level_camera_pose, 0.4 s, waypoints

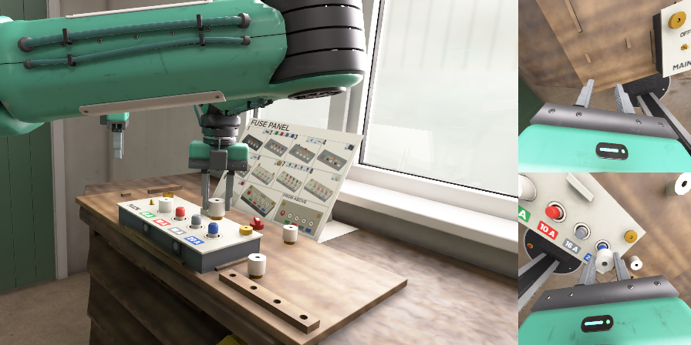R -67 232 754, 1 100 0, 100 -1 7, 33. L -374 207 1080, 0 100 -1, 24 -1 -97, 40. Base. Camera 1145, 2 21 98, 100 -8 0
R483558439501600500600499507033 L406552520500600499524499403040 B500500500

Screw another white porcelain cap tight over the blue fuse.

R482559438500600500600500508000 L405552521500600500524500403040
